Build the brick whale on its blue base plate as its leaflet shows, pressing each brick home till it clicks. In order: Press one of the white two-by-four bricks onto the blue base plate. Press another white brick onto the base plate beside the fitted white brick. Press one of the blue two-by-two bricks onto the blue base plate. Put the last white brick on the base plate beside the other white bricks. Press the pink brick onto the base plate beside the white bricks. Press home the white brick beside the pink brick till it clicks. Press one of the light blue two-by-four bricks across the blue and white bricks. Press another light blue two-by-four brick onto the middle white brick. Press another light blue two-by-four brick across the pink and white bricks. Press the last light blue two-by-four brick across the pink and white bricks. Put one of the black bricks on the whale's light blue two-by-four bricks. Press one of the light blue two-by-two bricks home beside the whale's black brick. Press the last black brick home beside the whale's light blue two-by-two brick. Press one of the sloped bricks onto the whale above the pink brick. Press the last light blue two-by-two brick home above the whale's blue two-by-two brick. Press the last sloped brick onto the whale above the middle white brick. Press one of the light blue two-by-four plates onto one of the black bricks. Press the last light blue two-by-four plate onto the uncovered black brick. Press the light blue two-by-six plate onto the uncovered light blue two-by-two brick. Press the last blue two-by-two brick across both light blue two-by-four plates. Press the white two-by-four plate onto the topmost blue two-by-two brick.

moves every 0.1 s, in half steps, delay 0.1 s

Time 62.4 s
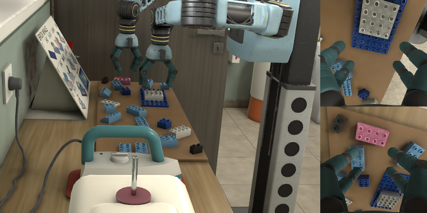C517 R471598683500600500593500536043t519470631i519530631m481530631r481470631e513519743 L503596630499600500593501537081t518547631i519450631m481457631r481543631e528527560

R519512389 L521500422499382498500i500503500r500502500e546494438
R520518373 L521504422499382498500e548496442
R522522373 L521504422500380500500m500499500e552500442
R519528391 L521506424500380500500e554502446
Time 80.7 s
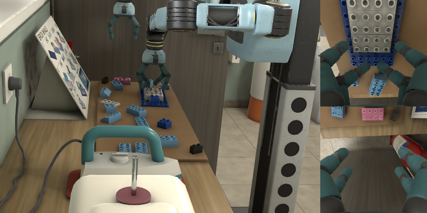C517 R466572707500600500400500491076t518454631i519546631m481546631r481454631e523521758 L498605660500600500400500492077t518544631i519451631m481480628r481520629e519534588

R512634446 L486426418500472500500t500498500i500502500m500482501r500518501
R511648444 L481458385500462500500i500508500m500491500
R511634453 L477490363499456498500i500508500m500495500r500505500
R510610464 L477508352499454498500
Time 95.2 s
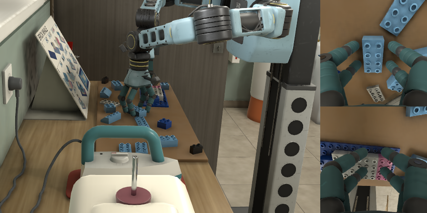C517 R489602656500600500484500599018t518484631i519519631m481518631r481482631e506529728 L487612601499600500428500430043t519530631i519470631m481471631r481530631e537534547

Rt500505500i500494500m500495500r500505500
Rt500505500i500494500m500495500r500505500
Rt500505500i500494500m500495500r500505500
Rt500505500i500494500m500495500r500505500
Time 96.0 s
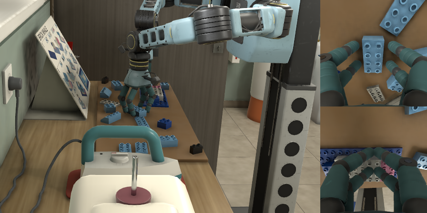C517 R489602655500600500492500600000t518494632i519507632m481507631r481492631e505530727 L487612601499600500428500430043t519530631i519470631m481471631r481530631e537534547

R502516499i500492497m500495498r500505498
R502516499i500493497m500495498r500505498
R503518501
R503520501
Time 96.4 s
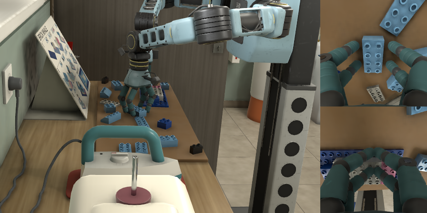C517 R489605655500600500492500600000t518495631i519507632m481506631r481494631e505531727 L487612601499600500428500430043t519530631i519470631m481471631r481530631e537534547

R503522501i500494497
R501526502t500504498
Rm500496499r500504499
R502522504t500503498m500496499r500503499
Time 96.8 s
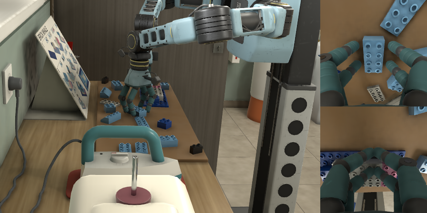C517 R489606654500600500492500600000t518495631i519507632m481506630r481494630e505532727 L488612601499600500428500430043t519530631i519470631m481471631r481530631e537534547

R502506504i500494497
R502490504
R503474501m500497499
R503462501i500495498m500497499r500503499
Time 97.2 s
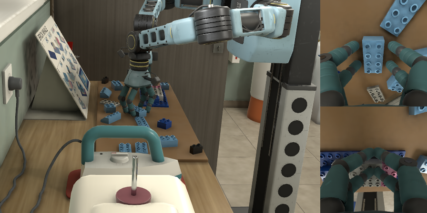C517 R489606655501600500492500600000t518494631i519507631m481506630r481494630e505532727 L487612601500600500428500430043t519530631i519470631m481471631r481530631e537534547

R504464500t500503499
hold
hold
hold
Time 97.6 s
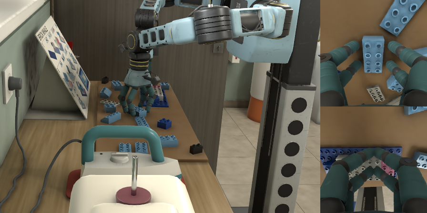C517 R489601655500600500492500600000t518494631i519507631m481506630r481493630e505530727 L487612601499600500428500430043t519530631i519470631m481471631r481530631e537534547

Rt500502499i500496498
hold
Lt500488500i500512500m500512500r500488500
hold
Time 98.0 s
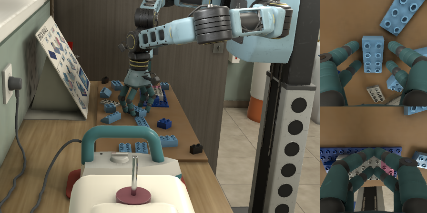C517 R489601655500600500492500600000t518494631i519507631m481506630r481493630e505529727 L487612601499600500428500430043t519530631i519470631m481471631r481530631e537534547

Lt500488500i500512500m500512500r500488500
Ri500496498 Lt500497498i500505498m500505498r500495498
Lt500487495i500520492m500520492r500480492
Lt500478489i500534482m500534482r500467482
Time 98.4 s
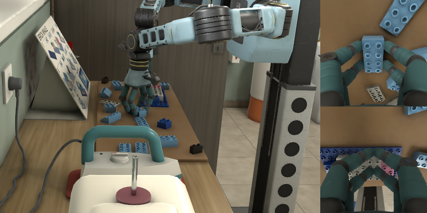C517 R489601655500600500492500600000t518494631i519507631m481506630r481493630e505529727 L487612601499600500428500430028t519521632i519477632m481478632r481522632e537534547

R494496512500498500500 L504486503500502500500t500475488i500538479m500538478r500463479
R481492531500494500500 L505466506500508500500t500475488i500538479m500538478r500463479
R461486558500486500500 L512444525500520500500i500538478
R441480585500480500500 L525430557500538500500
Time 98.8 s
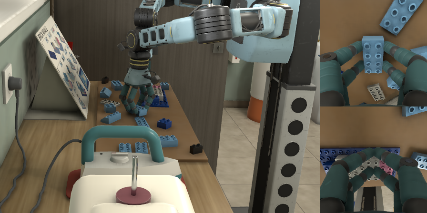C517 R488601656500600500491500600000t518494631i519507631m481506630r481493630e506529729 L487610602499600500427500431025t519519630i519478631m481479631r481520630e537533547

R426478606500474500500e524490566 L536432589499552498500
R418480616500472500500e526494565 L545442614497560499500
R423488609500474500500e526494556 L550462625499562498500
R439502591500478500500 L553482626500564500500e452486571
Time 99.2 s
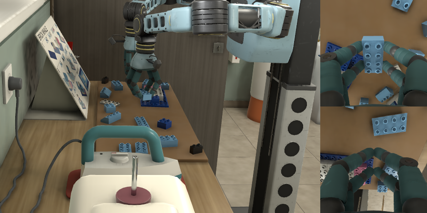C517 R478598669500600500480500598000t518494631i519507631m481506630r481493630e509528739 L491601611500600500415500448025t519519630i519479631m481479631r481520630e534529551

R458508562501484502500 L548506610502558499500e457498569
R478506533 L537526584502550499500e466508558
L525534552502534499500e477518540
R499500503t500501499 L514524524
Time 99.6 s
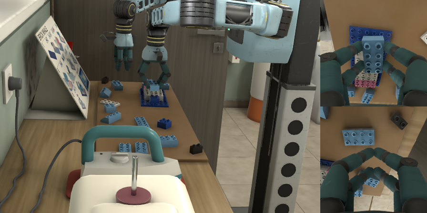C517 R468598684500600500468500595000t518494631i519507631m481506630r481493630e512528745 L500599632500600500401500484025t519519630i519479631m481479631r481520630e526527563

L506510508501508502500
Ri500497498
Rt500502499i500497498
L502500499
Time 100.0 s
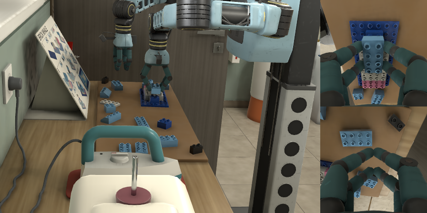C517 R467598684500600500467500594000t518493631i519507631m481506630r481493630e512528745 L501602636500600500400500492025t519519630i519479631m481479631r481520630e525529565

Rt500501499m500498499r500503499 L502500499502500499500
Rt500491501i500508501m500508501r500493501 L501500497503502496500
Rt500472503i500528503m500527503r500473503 L498500496505502496500
Rt500462501i500540501m500538501r500461501 L498506496
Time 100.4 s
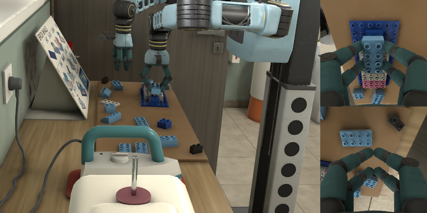C517 R467598684500600500467500595004t518490631i519509631m481509631r481491631e512528745 L501602636501600501400501493025t519519630i519479631m481479631r481520630e525529565

Rt500467500i500535500m500534500r500466500 L499512498
Rt500481498i500521498 L501514497
L502512499500502500500
Rt500499499i500503499m500503499 L502510499
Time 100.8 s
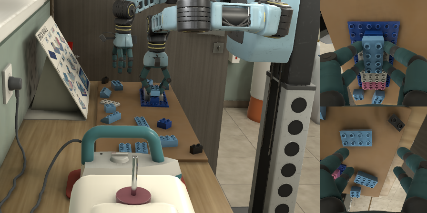C517 R467598684500600500467500595076t518453632i519546632m481545632r481456632e512528745 L501604635502600502400502493025t519519630i519479631m481479631r481520630e525530564

L502508499
L502506499
Ri500499500
Rt500501500
hold
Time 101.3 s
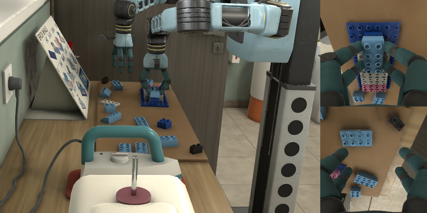C517 R468598684500600500467500595077t518453631i519547631m481546631r481454632e512528745 L501605635502600502400502494025t519519630i519479631m481479631r481520630e525531565

hold
L502510499
L502518499
L502526499
L502530499
L502528499
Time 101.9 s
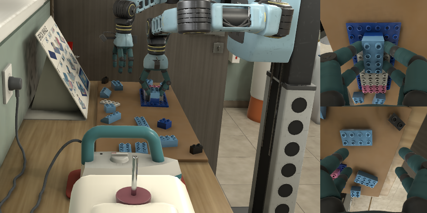C517 R468598684499600500467500595076t518454631i519547631m481546631r481454632e512528745 L501606635501600502400502494024t519519630i519479631m481479631r481520630e525532565

L502524499
L502512499
L502502499
L502500499
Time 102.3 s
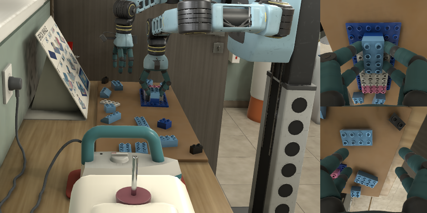C517 R468598684500600500467500595076t518454631i519547631m481546631r481454632e512528745 L501606635501600502400502494024t519519630i519479630m481479631r481520630e525532565

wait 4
L502500499t500481492i500530486m500530485r500471486
L502498499t500493498i500511497m500511497r500490497
Lt500501500i500499500m500499500r500501500
R503500496 L502492499t500503500i500497500m500497500r500503500
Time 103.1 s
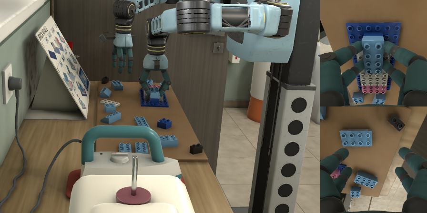C517 R467598684500600500467500595076t518454631i519547631m481546631r481454632e512528745 L501606635502600502400502494025t519520630i519478631m481479631r481521630e525532565

R506508480 L502466499499500503500t500505500i500495500m500495500r500505500
R510518460 L504436494495496504500t500508501i500493500m500492500r500508500
R511532453 L507412468495476504500t500507501
R510540455 L510406436496454502500i500497500m500496500
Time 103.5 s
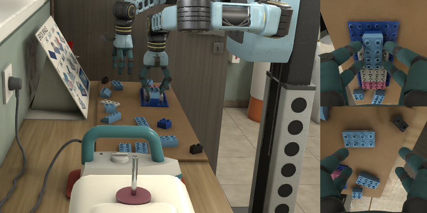C517 R468599682500600500467500595076t518454631i519547631m481546631r481454632e511529743 L501602635501600501400501493036t519525630i519473631m481474631r481526631e525529564

R506534471 L513426397500434500500
L516454366500422500500
L521484347499416498500
R504500498 L522502339499414498500e607508399
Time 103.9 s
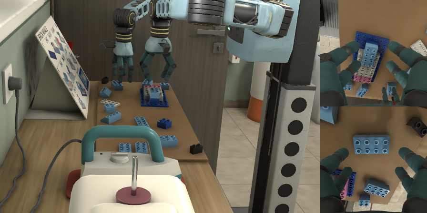C517 R469605676500600500467500595076t518454631i519547631m481546631r481454632e509531738 L502589621499600501407499463043t519530631i519470631m481470631r481530630e534524552

L521514338499414498500e616512408
L522522339499414498500
L520526340499414498500
L520532340499414498500
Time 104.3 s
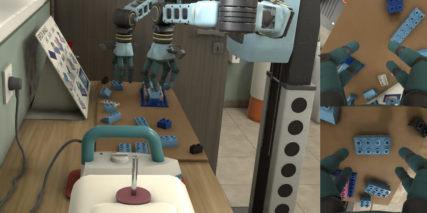C517 R469605676500600500467500595076t518454631i519547631m481546631r481454632e509531739 L504590595499600501435500424043t519530631i519470631m481470631r481530630e553525535

L520536340499414498500
L522540341499414498500
L521544344497414499500
L521546348497416499500
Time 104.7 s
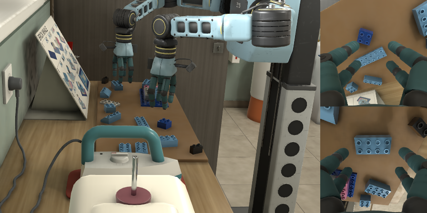C517 R469605676500600500467500595076t518454631i519547631m481546631r481454632e509531739 L507595569499600502478501402043t519530631i519470631m481470631r481530630e572531527

L517546368497426499500
L515544396497440499500
L510532436497460499500
L507518468
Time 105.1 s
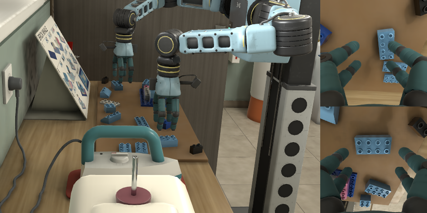C517 R469605675500600500467500595076t518454631i519547631m481546631r481454632e509531739 L509603546499600501521501402043t519530631i519470631m481470631r481530630e582534526

hold
hold
L503498501
hold
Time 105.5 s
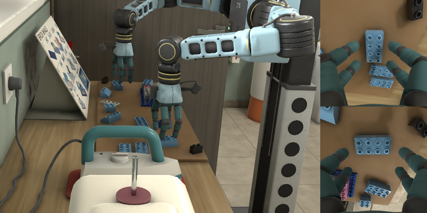C517 R469605676500600500467500595076t518454631i519547631m481546631r481454632e509531738 L510605542500600500530500405043t519530631i519470631m481470631r481530630e583534525

hold
hold
L502498504
hold
hold
L501498502
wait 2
R501508502
R503518501
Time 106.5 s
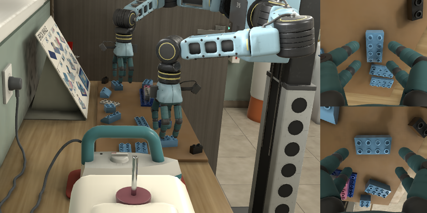C517 R469605676500600500467500595076t518454631i519547631m481546631r481454632e509531738 L510605542500600500530500405043t519530631i519470631m481470631r481530630e583534525

R503528501
R503530501
R501526502
R501520502
